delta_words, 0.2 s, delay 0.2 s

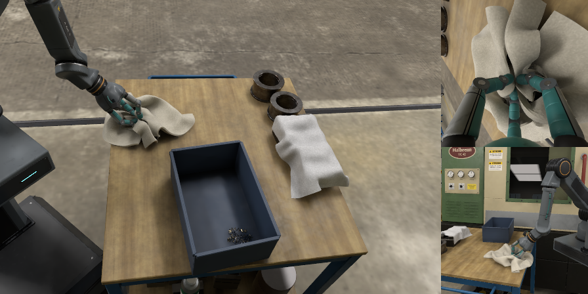R -187 793 794, 65 76 4, -76 65 -4, 9, tips 0 -10 145, 9 7 144, -13 7 141. Camera 1641, 8 75 65, 99 -11 0

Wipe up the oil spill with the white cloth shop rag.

R left 21 down 4 away 83 tipaway 0 open 19t500531477i467480468m529484477
